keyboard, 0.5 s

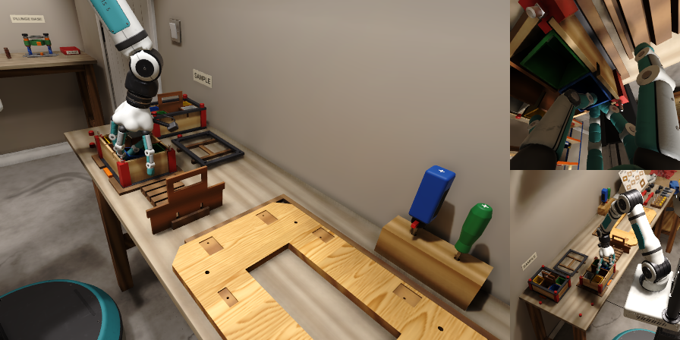R -327 397 729, -32 95 -3, -70 -26 -66, 5, tips 0 -8 145, 90 -29 145, 7 9 147, -7 9 148, -100 -33 140. Base. Camera 484, 3 51 86, 100 -7 0

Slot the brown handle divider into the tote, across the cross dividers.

> d2 r54 s3 q1 z8 thumb 0 -5 1 index 13 -4 -8 middle 2 2 0 ring -2 3 -1 little -6 -2 -5
